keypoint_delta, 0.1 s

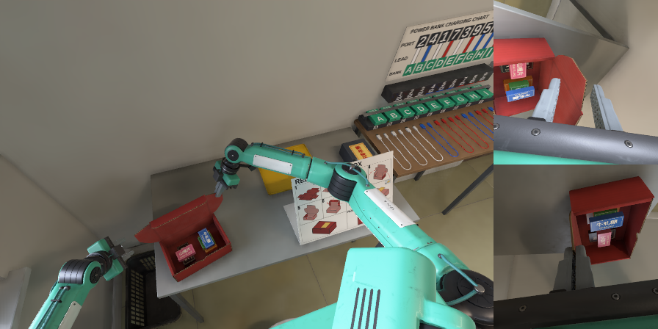R -159 874 565, -42 87 -26, 50 -2 -86, 2. L -445 841 341, 5 77 64, -53 -52 67, 39. Base. Camera 1872, -4 78 62, 100 5 0

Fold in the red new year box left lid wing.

R500501501503500494498500502 L471488539542535466544506452 B500500500
